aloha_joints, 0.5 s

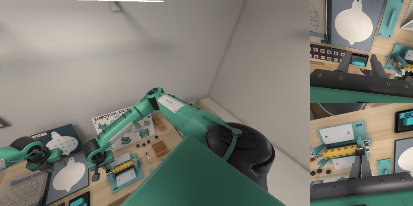R joints 72 21 -104 104 68 -75 106, 462 -18 171, -1 0 -100, 31 95 0, 4. L joints 92 30 -119 91 -90 62 45, 610 160 224, 1 0 -100, -29 -96 0, 47. Torso joints 865. Base. Camera 118 -57 844, 54 -52 -66, -69 -73 0
[1.602, 0.526, -2.070, 1.597, -1.569, 1.079, 0.777, 0.42, 1.252, 0.366, -1.811, 1.823, 1.183, -1.312, 1.856, 0.04, 0.865, 0.000, 0.000, 0.000]

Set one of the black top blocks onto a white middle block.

[1.603, 0.527, -2.069, 1.598, -1.568, 1.080, 0.777, 0.42, 1.242, 0.360, -1.821, 1.810, 1.167, -1.304, 1.864, 0.00, 0.864, 0.000, 0.000, 0.000]
